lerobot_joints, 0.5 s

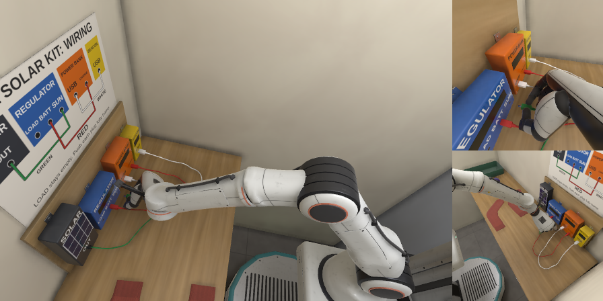R joints 5 41 91 -70 34 140, 813 -147 76, 55 15 -82, 2 -99 -17, 0, tips 25 50 154, 26 80 157, 9 63 93, -14 60 83, -31 58 75. Torso joints 541. Camera 530 238 892, -2 -66 -75, -97 -15 16
{"j1.pos": 5.1, "j2.pos": 41.4, "j3.pos": 90.9, "j4.pos": -70.1, "j5.pos": 33.8, "j6.pos": 139.7, "grip.pos": 0, "thumb_x.pos": 25.0, "thumb_y.pos": 50.0, "thumb_z.pos": 154.3, "index_x.pos": 25.7, "index_y.pos": 80.3, "index_z.pos": 157.5, "middle_x.pos": 9.3, "middle_y.pos": 62.9, "middle_z.pos": 92.9, "ring_x.pos": -14.3, "ring_y.pos": 59.9, "ring_z.pos": 82.5, "little_x.pos": -30.9, "little_y.pos": 57.8, "little_z.pos": 75.0, "t1.pos": 541.4}

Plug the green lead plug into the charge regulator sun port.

{"j1.pos": 4.6, "j2.pos": 42.7, "j3.pos": 88.5, "j4.pos": -68.9, "j5.pos": 36.0, "j6.pos": 138.7, "grip.pos": 0, "thumb_x.pos": 25.1, "thumb_y.pos": 56.0, "thumb_z.pos": 152.3, "index_x.pos": 26.7, "index_y.pos": 73.1, "index_z.pos": 154.3, "middle_x.pos": 9.3, "middle_y.pos": 63.7, "middle_z.pos": 90.6, "ring_x.pos": -14.2, "ring_y.pos": 60.2, "ring_z.pos": 80.7, "little_x.pos": -30.6, "little_y.pos": 58.3, "little_z.pos": 74.0, "t1.pos": 541.4}
